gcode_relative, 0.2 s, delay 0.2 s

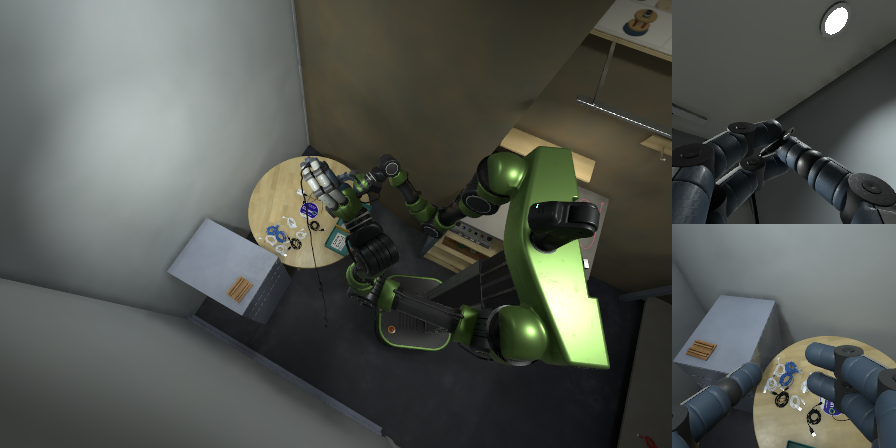R 571 -333 755, 84 -8 -54, -9 -100 0, 30, tips 0 -24 145, 12 23 146, -12 23 146. L 597 -19 1442, 61 -27 74, 15 -88 -44, 0, tips 0 4 144, 12 -10 147, -12 -2 145. Base. Camera 523 303 1984, 3 -36 -93, -99 -10 1

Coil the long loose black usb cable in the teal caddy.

T2 G91 G1 X3.6 Y3.8 Z-27.0 A6.1 B-3.9 C9.3 S0.0
